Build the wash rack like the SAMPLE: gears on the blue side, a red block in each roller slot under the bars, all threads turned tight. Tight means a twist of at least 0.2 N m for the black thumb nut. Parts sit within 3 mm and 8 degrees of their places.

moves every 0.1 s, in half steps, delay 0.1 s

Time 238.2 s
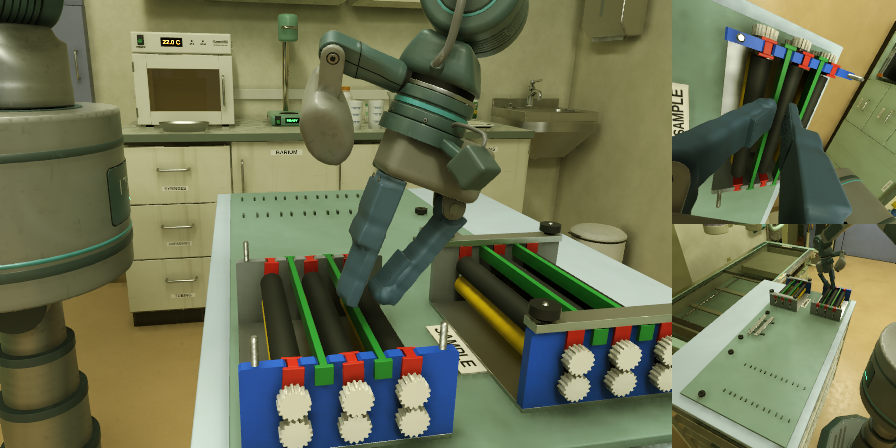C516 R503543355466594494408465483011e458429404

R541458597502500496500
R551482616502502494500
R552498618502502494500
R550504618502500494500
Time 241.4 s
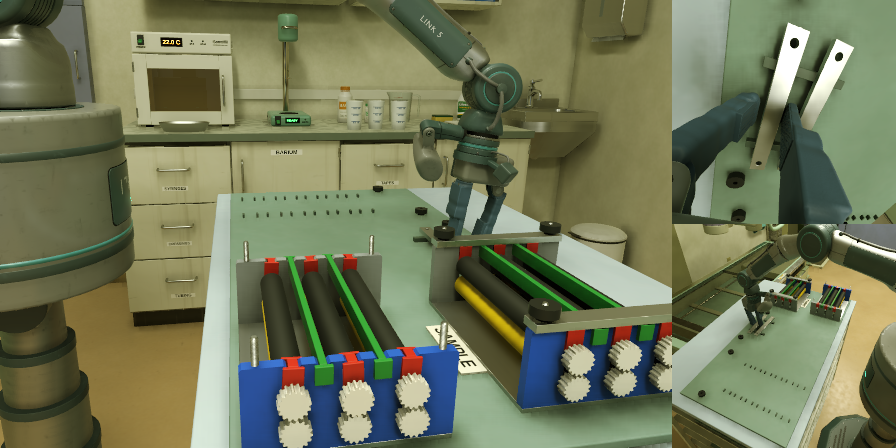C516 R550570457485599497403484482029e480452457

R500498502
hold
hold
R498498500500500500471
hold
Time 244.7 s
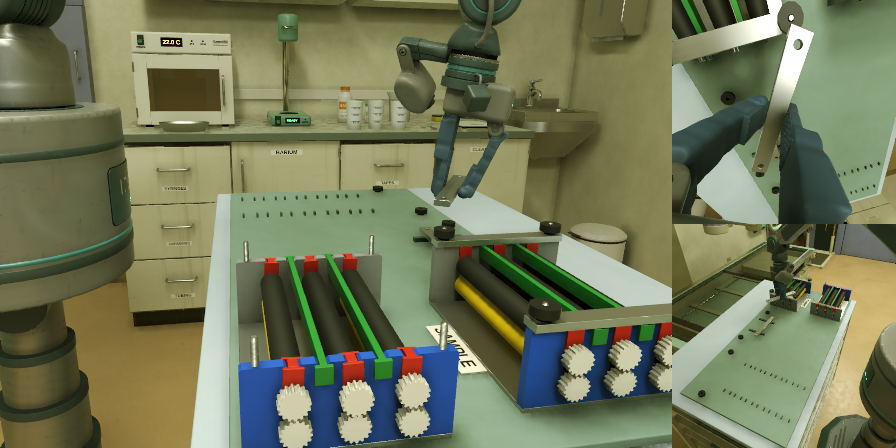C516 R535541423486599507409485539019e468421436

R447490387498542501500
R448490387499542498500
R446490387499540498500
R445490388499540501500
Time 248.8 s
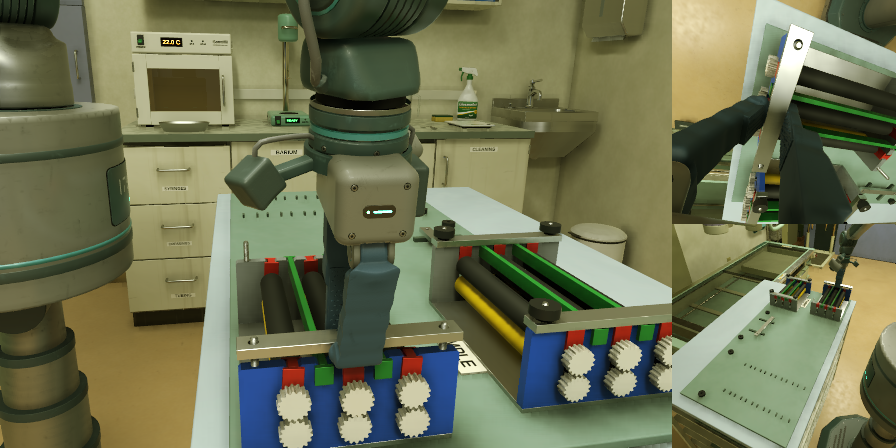C516 R501550340497599515483485597019e447432387

R498506502
R498506502
hold
hold
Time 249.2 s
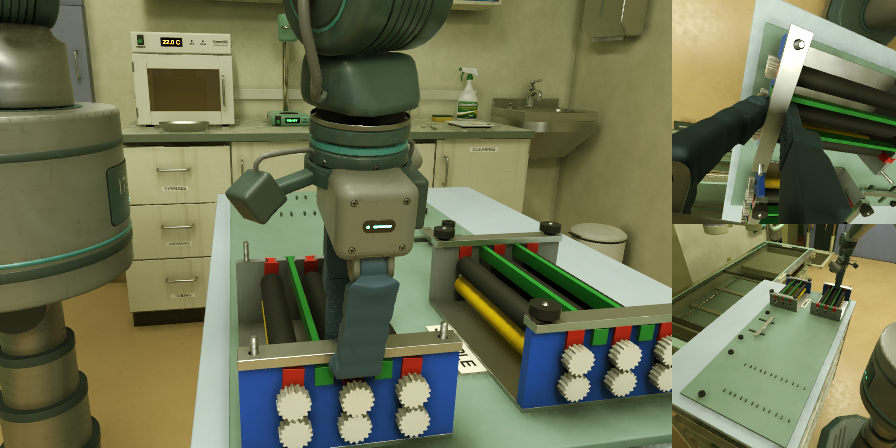C516 R501553340497599515483485597019e447434387

hold
R496498502500500500510
R496498502500500500507
hold
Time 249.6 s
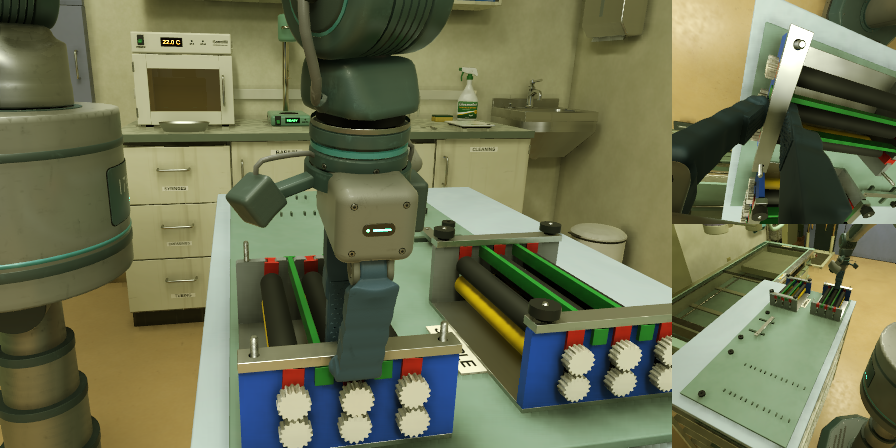C516 R501553340497599515483485597019e447434387

hold
hold
hold
hold
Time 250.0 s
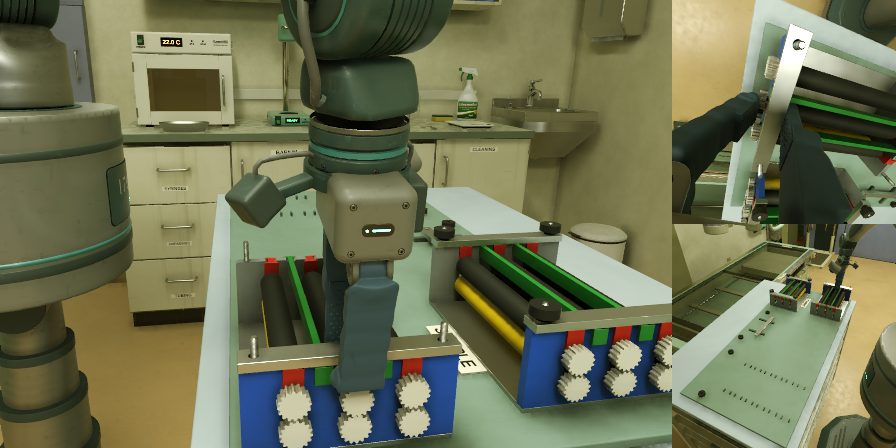C516 R501553340497599515483485597027e447434387

hold
hold
hold
hold
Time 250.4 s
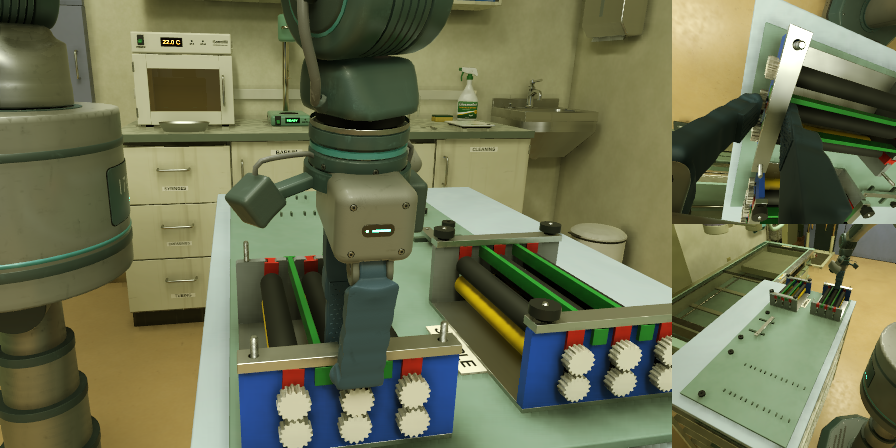C516 R501553340497599515483485597026e447434387

R498494502
R498490504
R498480504
R499468506
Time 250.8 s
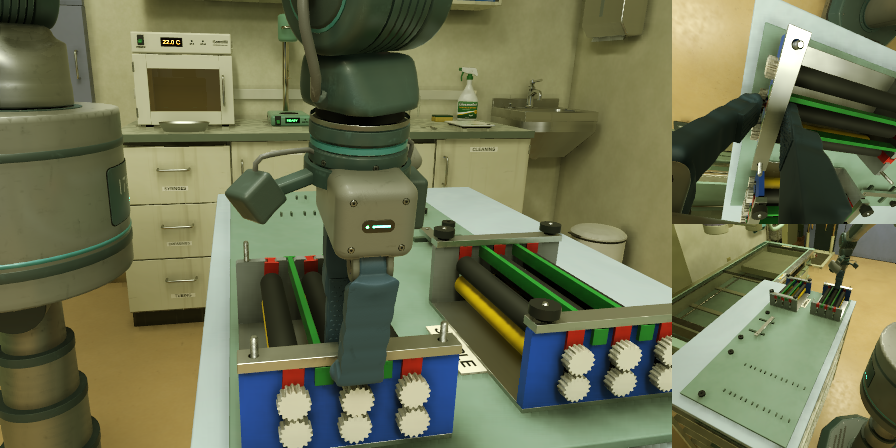C516 R501551341497599515483485597026e447433387

R504450518500504500500
R510442541500508500503
R526452574500522500500
R538474602500536500500
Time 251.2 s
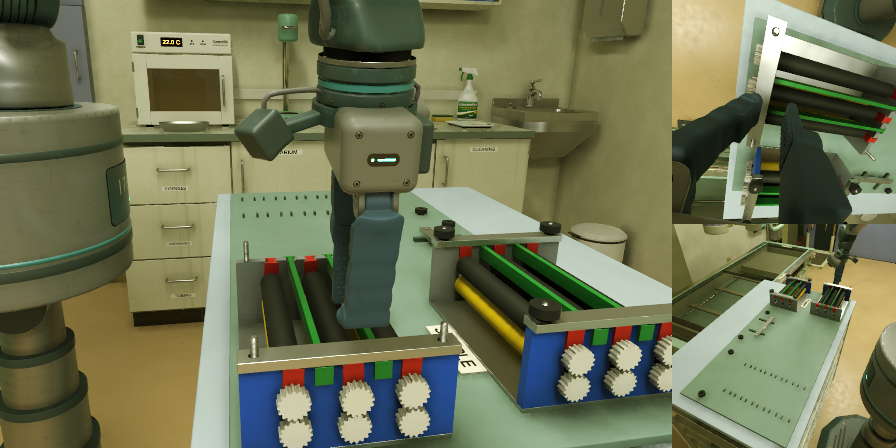C516 R503542346498599515488485598026e446426391

R545490614500542500500
R544498615502542500500
R543500615502542498500
R543500615502542498500
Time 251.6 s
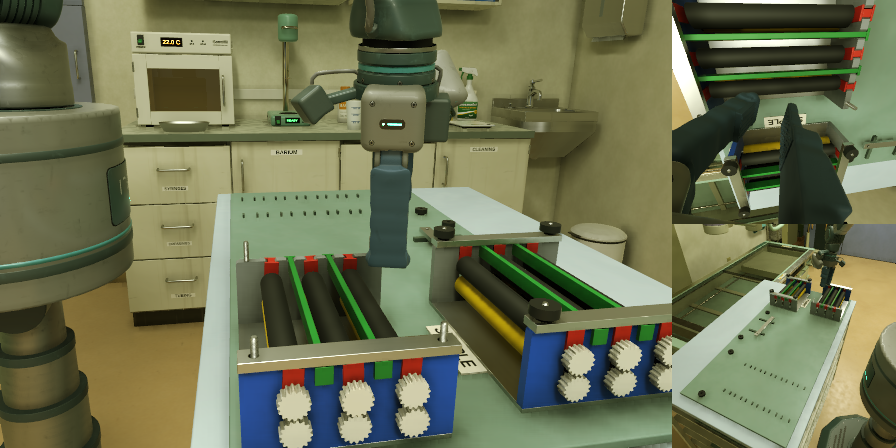C516 R514541373503599514522486596029e451415406

R543498616502542499500
R543500616502542499500
R545500616502542499500
R544500616502542499500
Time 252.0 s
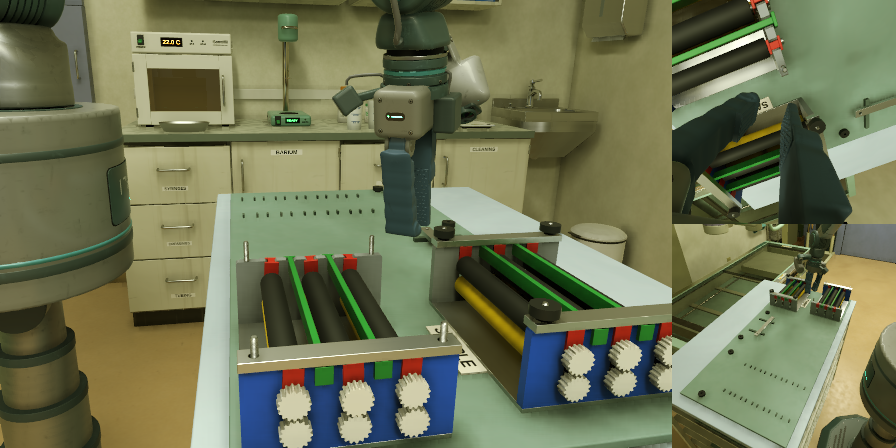C516 R522542395507599513547485587029e455412416

R544502616502542499500
R543500616502544499500
R542500616501544499500
R543500616501542498500
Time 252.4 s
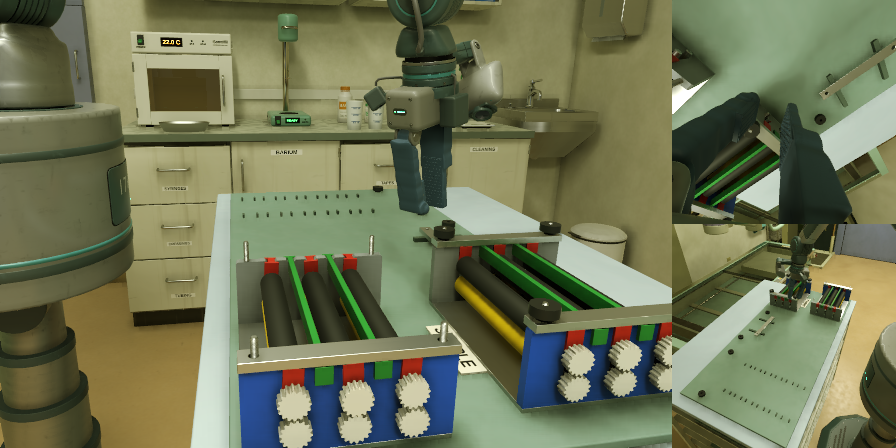C516 R532542419511599510572485567029e459411430

R543502615501542498500
R542506612501542498500
R538526607501542498500
R535548594501542498500
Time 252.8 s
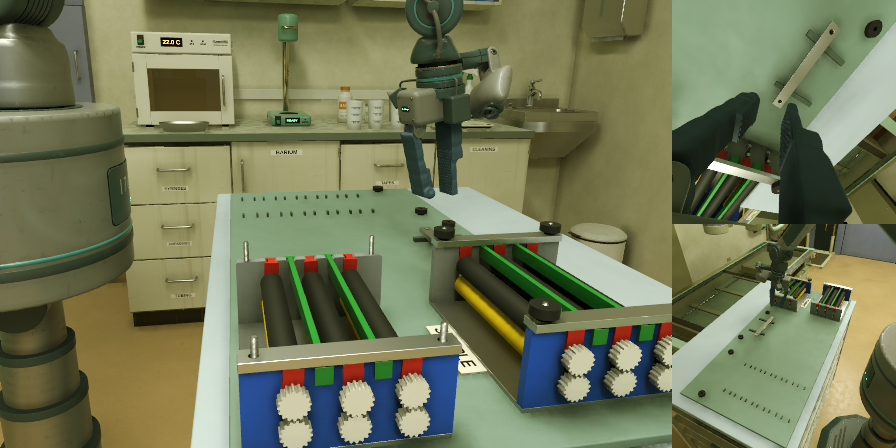C516 R543545446514599505591485538029e465415448

R524568564503536499500
R513574534502528499500
R504558513500518498500
R500534504
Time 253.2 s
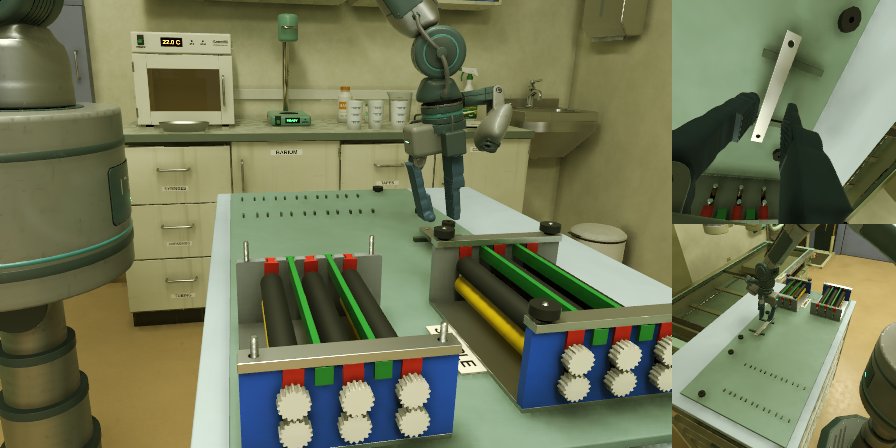C516 R547559455515599503597485519029e471424454

R498512500
hold
hold
hold
R498504502500502500500
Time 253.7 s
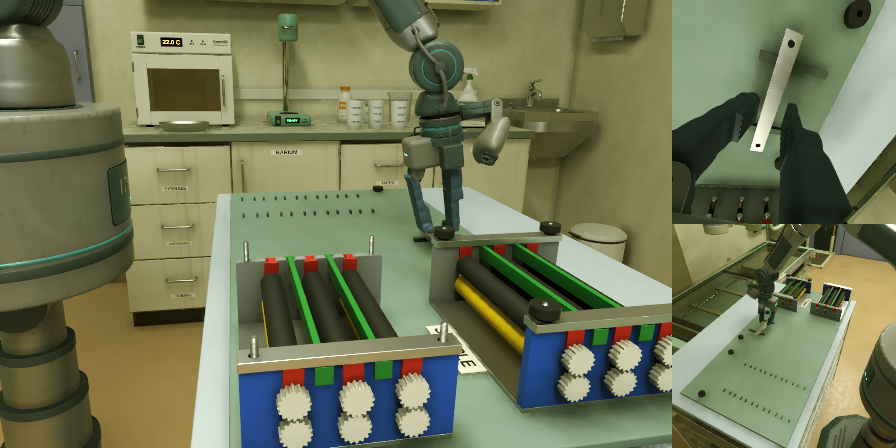C516 R547562455516599502597484518029e472427454

R498514502500504500500
R498526502500506500500
R498532502500506500500
R498528502
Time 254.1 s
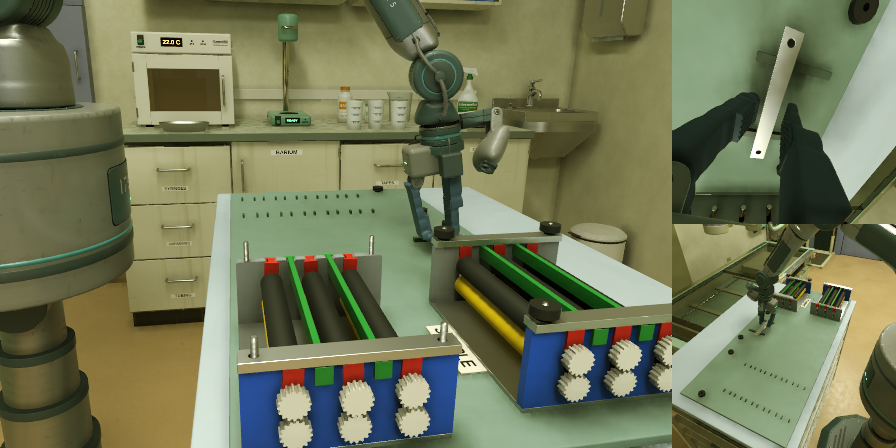C516 R547566456515599502598485514029e474429455

R498518500
R496508500
R494502500
hold
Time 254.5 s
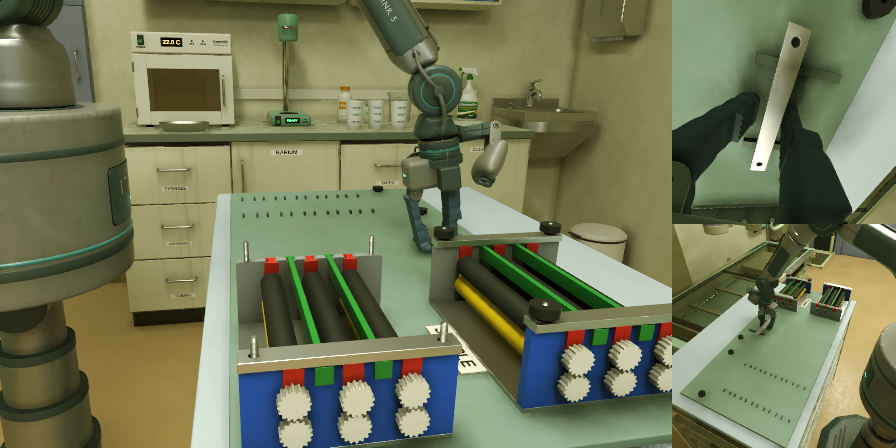C516 R547571455515599502598485514029e475433455

hold
hold
R498496502500500500471
hold
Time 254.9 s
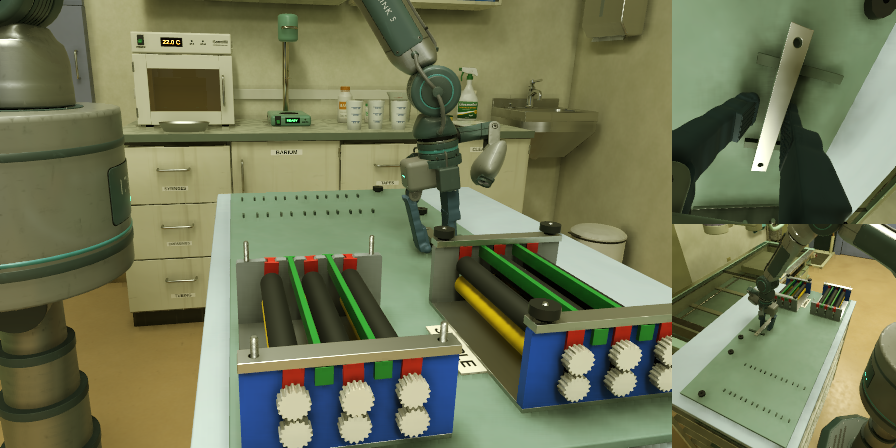C516 R547571455515599502598485514029e475433455

hold
hold
hold
hold
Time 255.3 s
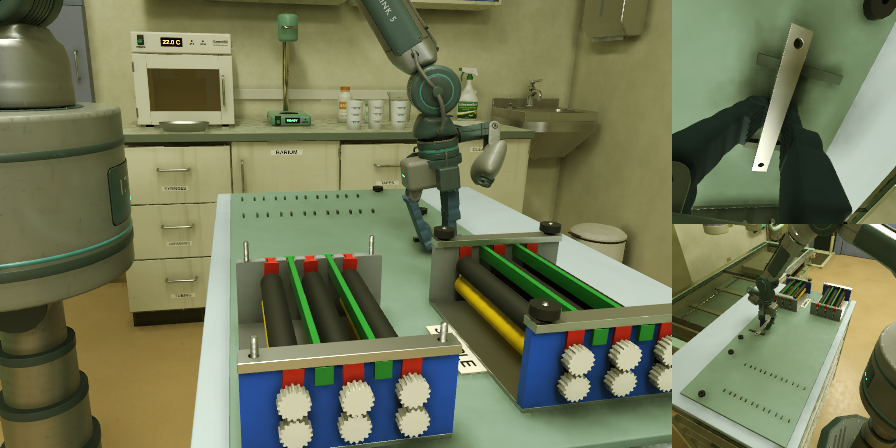C516 R547571456515599502598485514019e475433455

hold
hold
hold
R498484500
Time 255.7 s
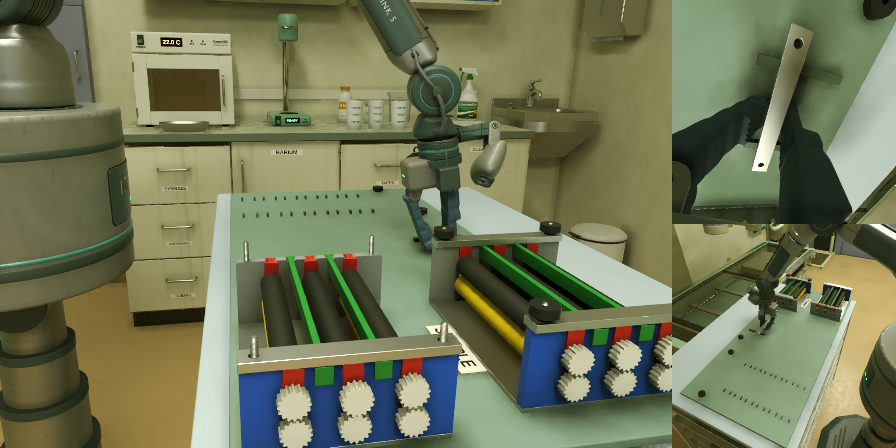C516 R547571456515599502598485514019e475433455

R496468498500498500500
R486442489500488500500
R473424479500474500500
R452422454500454500500
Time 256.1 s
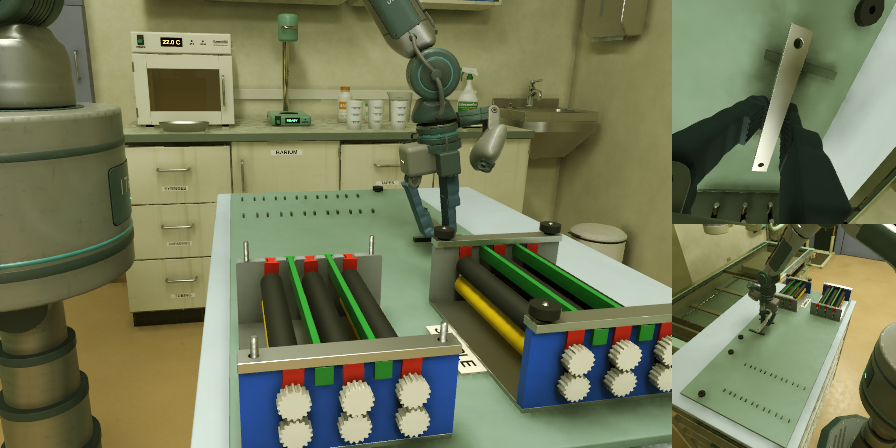C516 R545562454516599503597484520019e473428454

R429434431500438502500
R417450418500432502500
R413462413499430502500
R410468413499430502500
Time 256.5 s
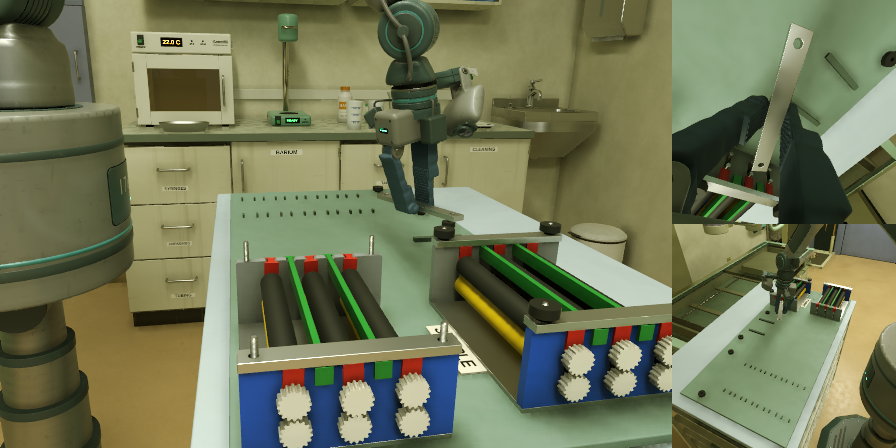C516 R530550439513599509579484560019e464413444

R410470413499428502500
R409468412499428501500
R410468411498430501500
R408470411497430502500
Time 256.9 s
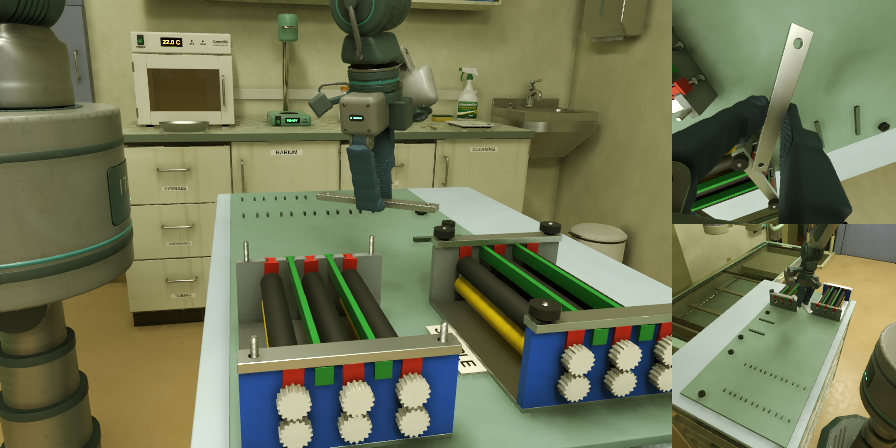C516 R512543420507599514538484591019e454404431

R410474411496430502500
R420488419499438502500
R431506434498450502500
R458520458498470502500
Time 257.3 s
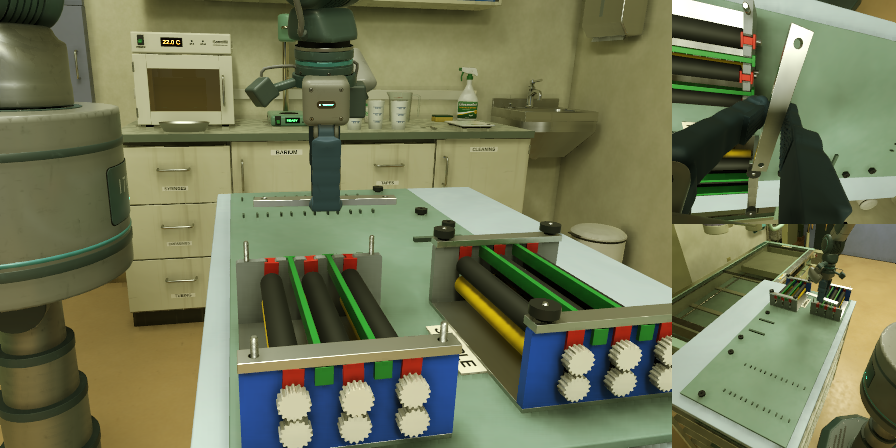C516 R494540403500599516492484598019e445399421

R481522481498488502500
R494514496
R496504500
hold
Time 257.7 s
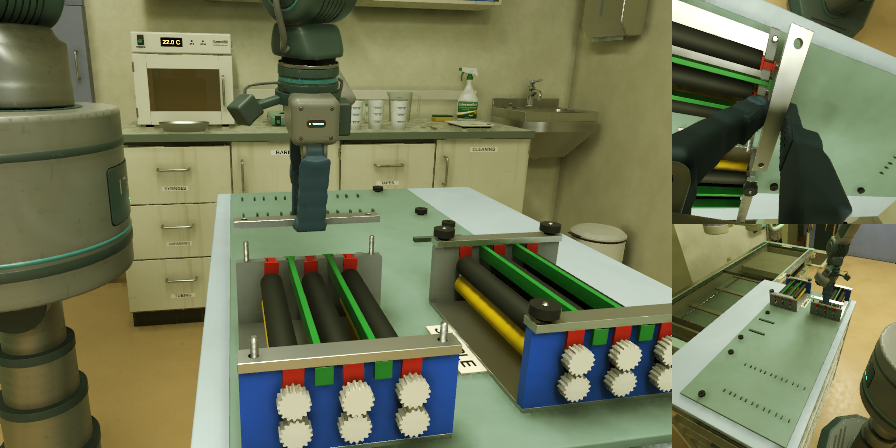C516 R490544399497599515483485597019e445401417

hold
hold
R500498500
R500500498
R500500496
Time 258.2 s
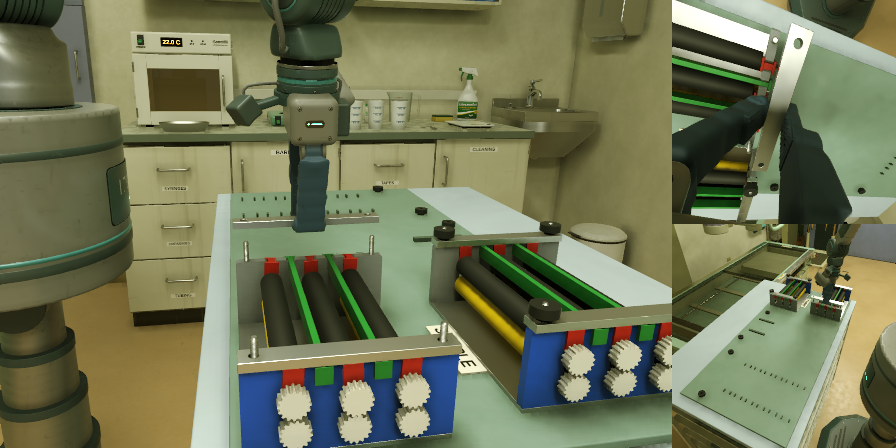C516 R490544398498599515483485597019e445401417

R499500494502500500500
R499500492
R499500490502500500500
R501500492502500500500
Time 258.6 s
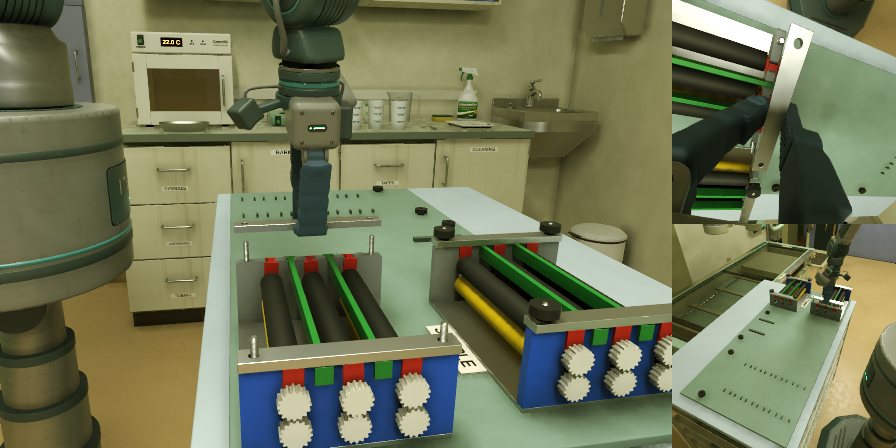C516 R491544397497599516483484597019e445402415

R501498492502500500500
R500498494
R498500496
R498502500
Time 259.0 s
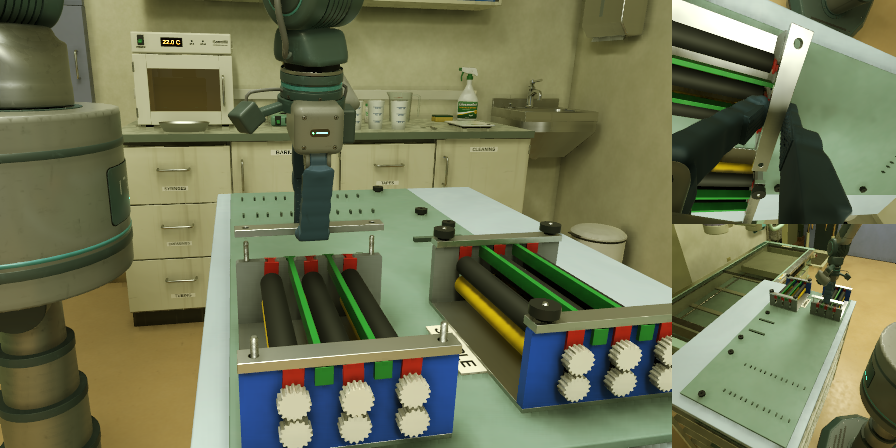C516 R491545395497598517483483597019e446404414

R498504500
R498504502
R498506502
R498506502
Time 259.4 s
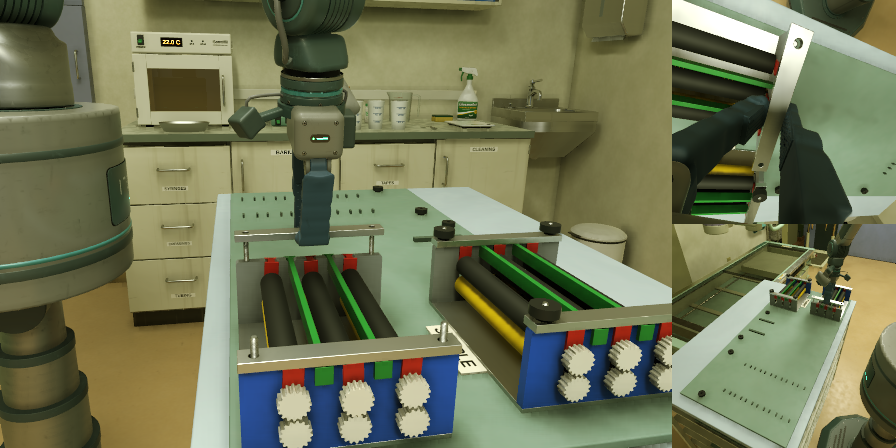C516 R491546395497598517483483597019e446404413

R498506502
R498506502
R498506502
R498506502502500500500
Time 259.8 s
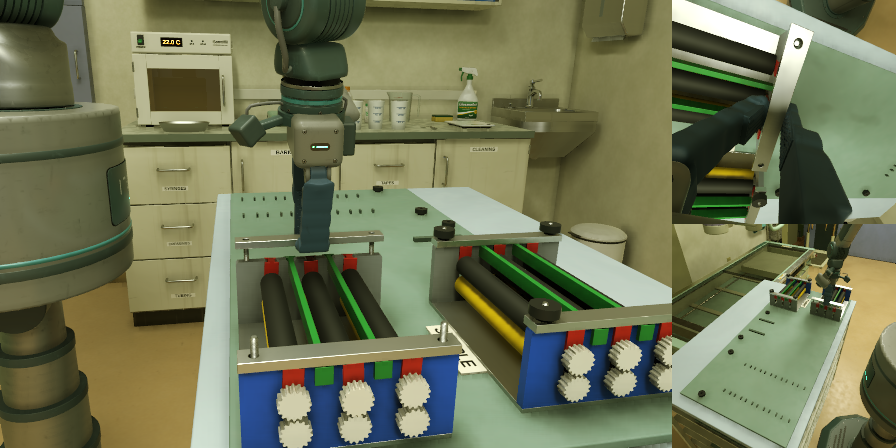C516 R491548395497599517483483597019e447406413

R498508502
R498508500
R498506500
R498506502
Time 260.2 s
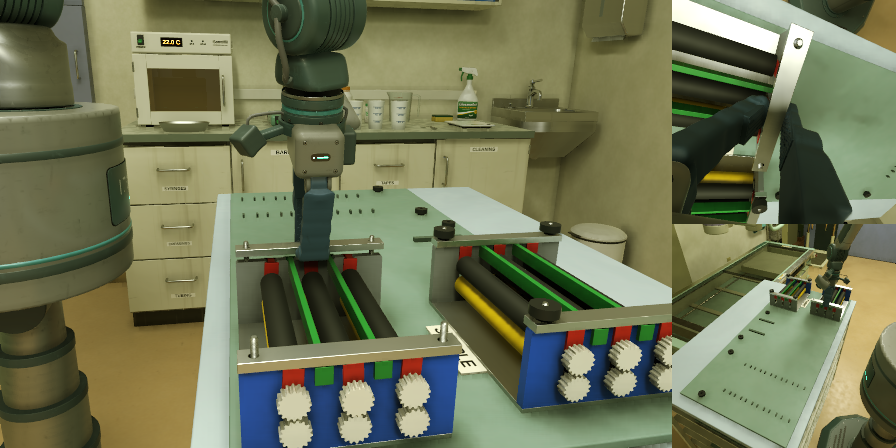C516 R491551395497598518483482597019e448408412

R496506502
R498504502
hold
hold
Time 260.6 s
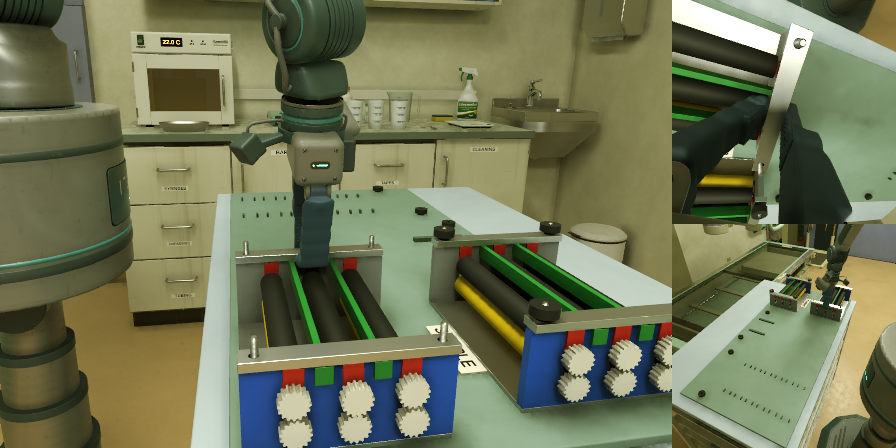C516 R491552395497598518483482597019e449409411

hold
hold
hold
R498498502500500500510
R498498502500500500507
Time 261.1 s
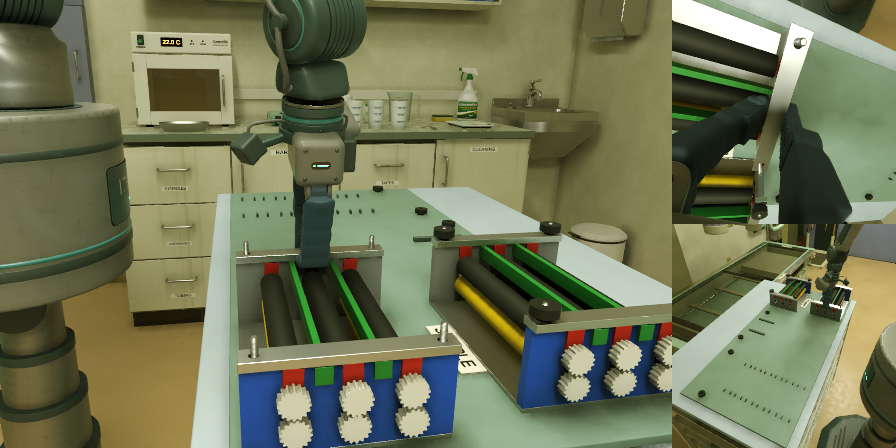C516 R491552395497598518483482597019e449409411

hold
hold
hold
hold
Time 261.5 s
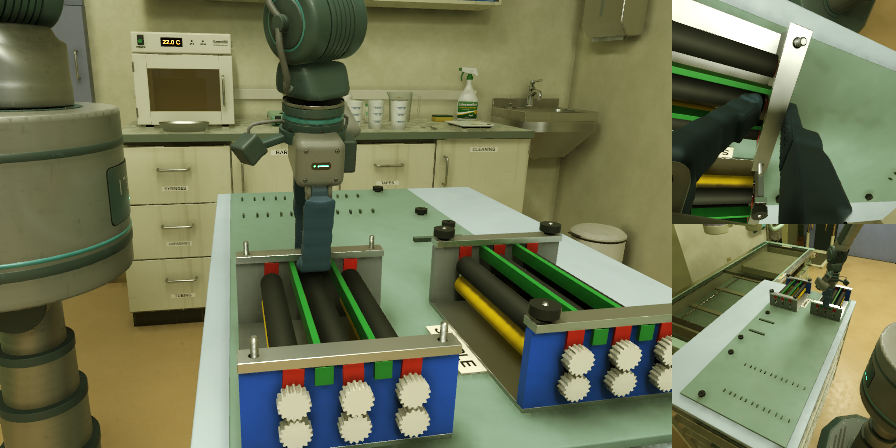C516 R491552395497598518483482597026e449409411

hold
hold
hold
hold
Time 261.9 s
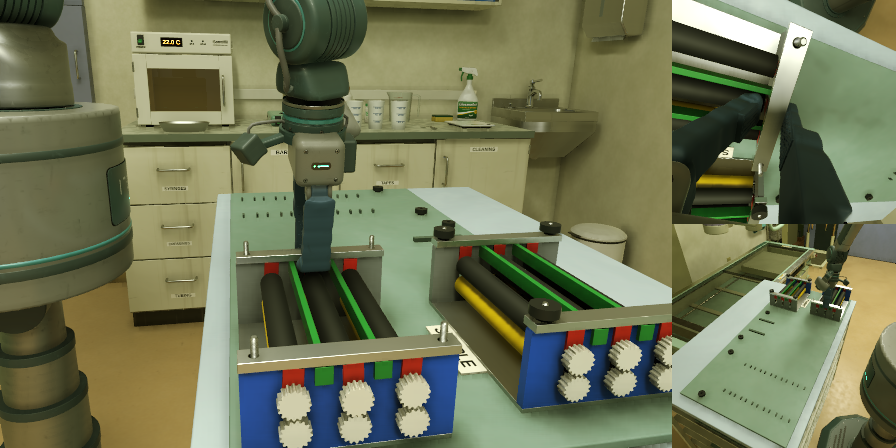C516 R491552395497598518483482597026e449409411

hold
hold
hold
hold
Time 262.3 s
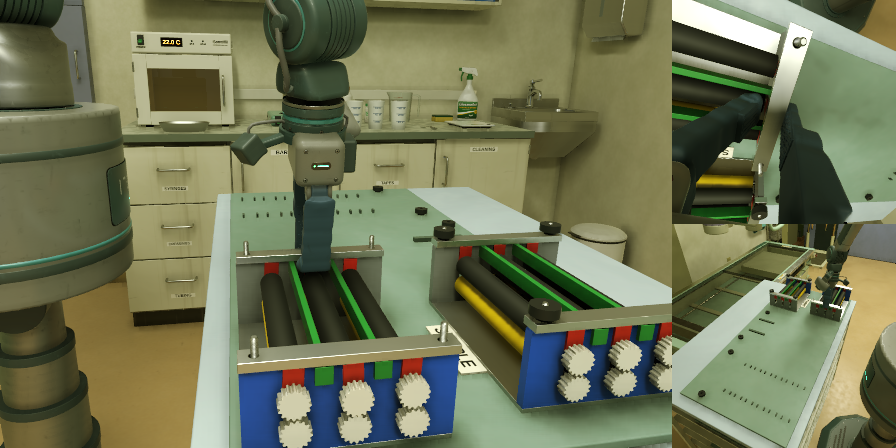C516 R491552395497598518483482597026e449409411

R496494502
R496490504
R498480504
R500470506
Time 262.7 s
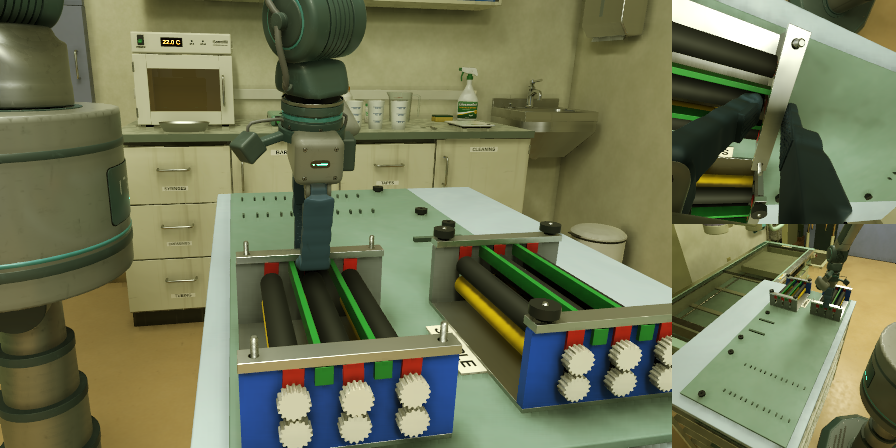C516 R491552395497598518483482597026e449408412

R501452520500498498500
R505444544500494500507
R512458579498486500500
R518482608498480500500
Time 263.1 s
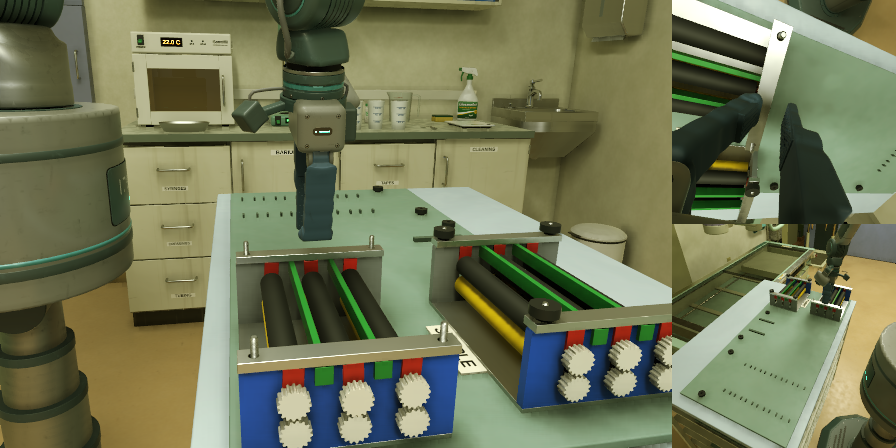C516 R492543399497598518481482596026e446402417

R520500622498476500500
R521508624500476500500
R519510623500476500500
R520508624501474498500
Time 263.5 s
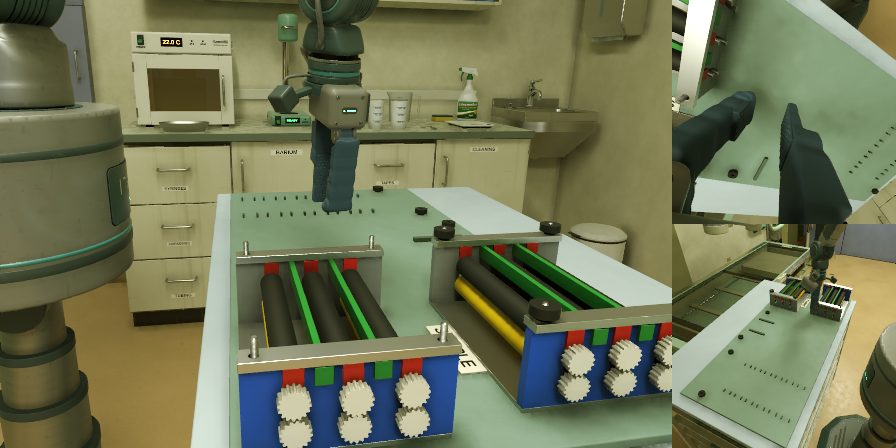C516 R497542423494599515465484592033e449399431

R520508625501474498500
R519510623501476498500
R520510623501476498500
R521508623501476498500
